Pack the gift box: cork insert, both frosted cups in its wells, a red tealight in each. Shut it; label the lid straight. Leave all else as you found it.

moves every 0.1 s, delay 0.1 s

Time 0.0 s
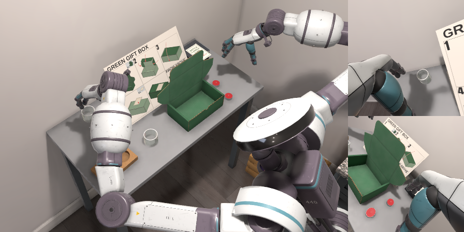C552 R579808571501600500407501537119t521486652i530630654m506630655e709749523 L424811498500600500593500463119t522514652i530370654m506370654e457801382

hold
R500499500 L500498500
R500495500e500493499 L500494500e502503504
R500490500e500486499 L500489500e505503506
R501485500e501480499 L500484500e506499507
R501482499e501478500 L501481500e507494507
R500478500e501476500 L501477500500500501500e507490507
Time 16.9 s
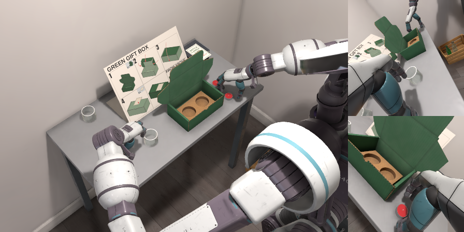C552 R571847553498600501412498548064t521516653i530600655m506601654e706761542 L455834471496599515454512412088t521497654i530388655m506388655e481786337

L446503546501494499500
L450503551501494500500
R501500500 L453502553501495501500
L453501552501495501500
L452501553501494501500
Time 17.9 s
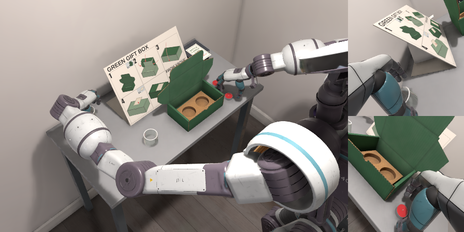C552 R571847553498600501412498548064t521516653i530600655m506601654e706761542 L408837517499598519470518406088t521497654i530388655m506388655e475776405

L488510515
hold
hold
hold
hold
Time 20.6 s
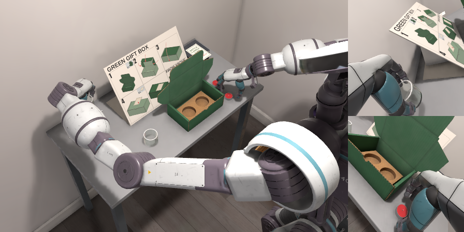C552 R571847553498600501412497548064t521516653i530600655m506601655e706761542 L408824520494598518476516404055t522483653i530407654m506407654e473774404

L553475482501497499500
L562490479501497499500
L566499477500498498500
L567502478500498498500
L566502478500498499500
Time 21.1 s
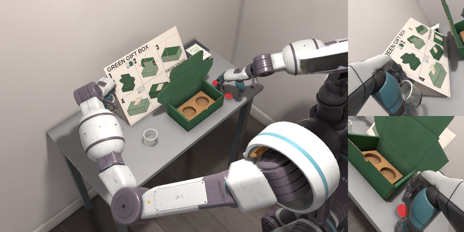C552 R571847553498600501412497548064t521516653i530600655m506601654e706761542 L435815511493598518481516403055t522483653i530407654m506407654e473783377

L566503478500497499500
L566503478
L567503479500498498500
L567504483500497498500
L567504490500497499500
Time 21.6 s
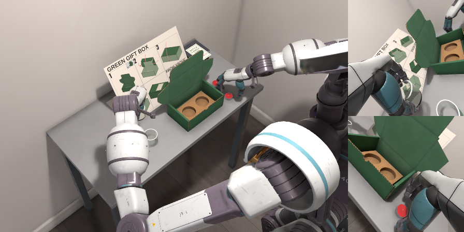C552 R571847553498600501412497548064t521516653i530600655m506601654e706760542 L472816500492598518487517402055t522483653i530407654m506407654e480790354

L568504501500497499500
L567505513500497499500
L563506525499497500500
L558506536499497500500
L552505544500497500500
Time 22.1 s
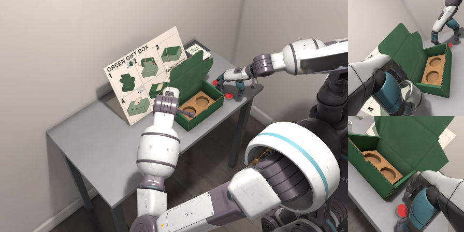C552 R571847553498600501412498548064t521516653i530600655m506601654e706761542 L502818505491598517493517402055t522483653i530407654m506407654e487800360

L548506548
L547506550500498500500
L546507550500497500500
L545508550501497500500t500485498i499509499m501505499
L540516545501497501500
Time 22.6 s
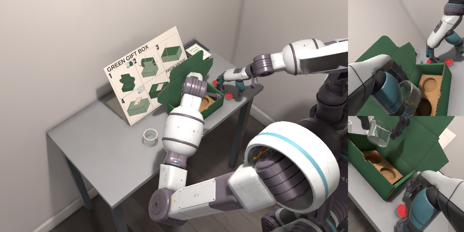C552 R571847553498600501412498548064t521516653i530600655m506601654e706761542 L526821530491598516498516401055t522483653i530407654m506407654e501811389

L531529535501497501500
L520538522501497500500
L508538510501498500500
L501528502e507506494
L499514499e500502495
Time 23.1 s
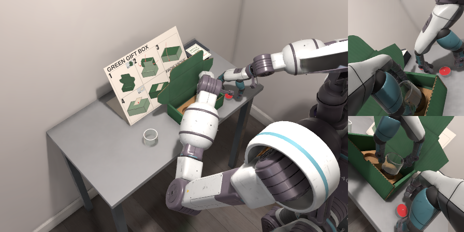C552 R571847553498600501412497548064t521516653i530600655m506601655e706761542 L538837543490598516502517401055t522482653i530407655m506407654e515819401

hold
L500501499500500500500
hold
hold
hold
hold
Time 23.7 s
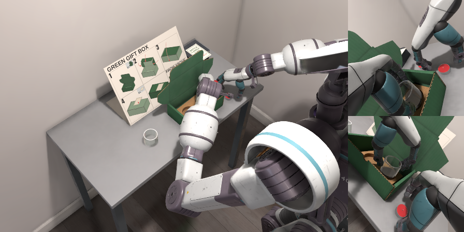C552 R571847553498600501412497548064t521516653i530600655m506601654e706761542 L537839542490598517502517401055t522482653i530407655m506407654e515819400

L499500500
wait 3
L501507500
L502514500500499499500
L503517500
L501513501
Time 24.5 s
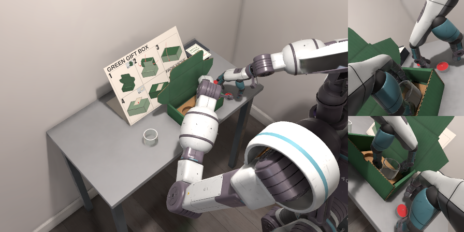C552 R571847553498600501412498548064t521516653i530600655m506601654e706761542 L538843542491598516503517401055t521482653i530407655m506407654e516820399

L500508500
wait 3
Lt500493499i500505499m500503499
L500500500t500501500i500501500m500501500
L500499500i500499500m500499500
L500497500
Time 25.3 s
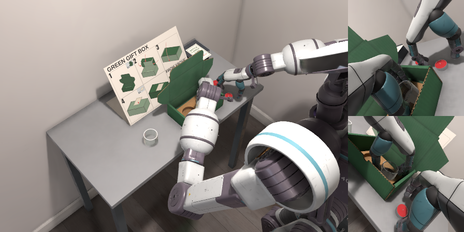C552 R571847553498600501412498548064t521516653i530600655m506601655e706761542 L538845542491598516503517401057t521483653i530406655m506406655e517820399

L499486500t500501500i500499500m500499500
L498472498i500499500m500499500
L493459487500501500500t500505500i500494500m500495500
L486456473498502499500t500507500i500490500m500490500
L476467458497502498500t500509500i500488500m500488500
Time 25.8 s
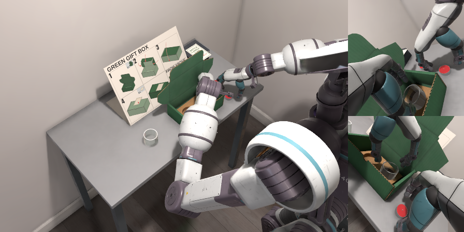C552 R571847553498600501412497548064t521516653i530600655m506601654e706761542 L536833539491598517502517401064t521487653i530402655m506402655e514818399

L470483448496503498500t500509500i500489500m500488500
L465496443495503498500i500492500m500491500e468486448
L462498444495503498500t500503500m500495500e468482446
L458499449495503498500
L453500453495503497500
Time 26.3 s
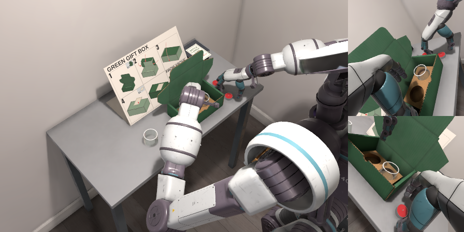C552 R571847553498600501412497548064t521516653i530600655m506601654e706761542 L520826513494599511498511401088t521497653i530388655m506388655e499812379

L447501459494503497500
L442501464495503497500
L439500469495503498500
L440502472495502498500
L448513477496502498500
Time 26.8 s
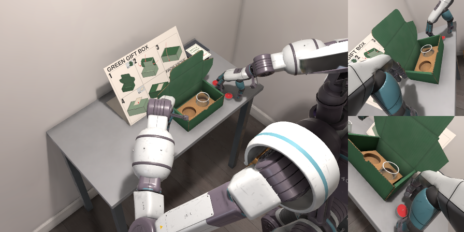C552 R571847553498600501412497548064t521516653i530600655m506601654e706761542 L490826493498600503492503400088t521496653i530388655m506388655e484796355

L459526483497502498500
L477533490498501499500
L490528496
L499518499
hold
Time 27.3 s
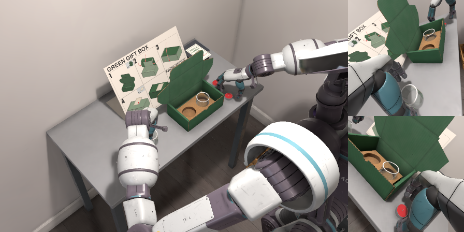C552 R571847553498600501412497548064t521516653i530600655m506601654e706761542 L479838488501600500491500400088t521496653i530388655m506388655e484795350

hold
L500500500
hold
L499503501t500496500i500503500m500503500
L498509503t500493500i500506500m500507500
L498513503t500490500i500509500m500510500
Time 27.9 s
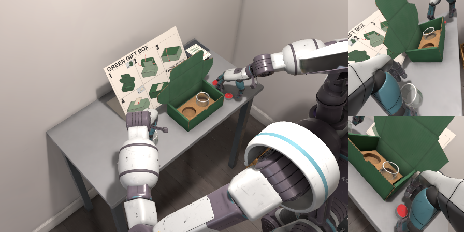C552 R571847553498600501412497548064t521516653i530600655m506601654e706761542 L479839488500600500491500400085t521495653i530389655m506389655e485796351

L498515502t500489500i500510500m500511500
L498513501t500489500i500511500m500511500
L499513501t500490500i500511500m500511500
L500509501t500491500i500505500m500505500
Lt500502500i500501500m500501500
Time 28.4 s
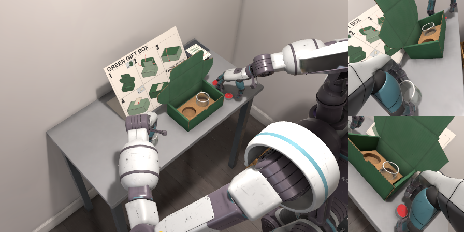C552 R571847553498600501412497548064t521516653i530600655m506601655e706761542 L478846489500600500491500400057t521481653i530404655m506404655e486797351

Lt501497499i500503499m500501499
Lt501491499i500506499m500503499
Lt501486499i500508499m500504499
Lt501487499m500504499
Lt501486498i499510499m500506499
Lt501486498m500507499
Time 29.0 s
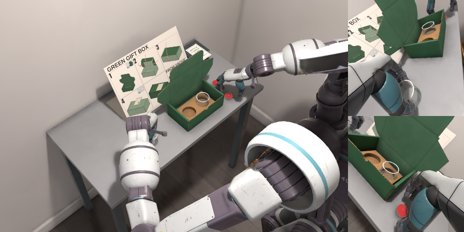C552 R571847553498600501412497548064t521516653i530600655m506601654e706761542 L478847489500600500491500400054t521480653i530405654m506405654e487798351

hold
L500499500
L500487500
L502473500
L510457503
L522452506500501500500
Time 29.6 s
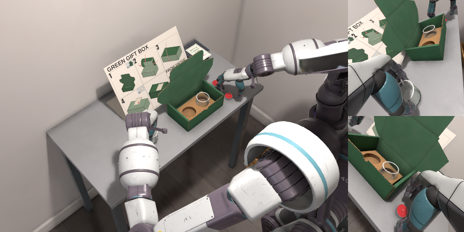C552 R571847553498600501412497548064t521516653i530600655m506601654e706761542 L479837489500600500491500400054t522480653i530406655m505406655e484796352

L538460511500502500500
L550473516500503500500
L557486522499503500500
L555490529500503500500
L549493538500503499500
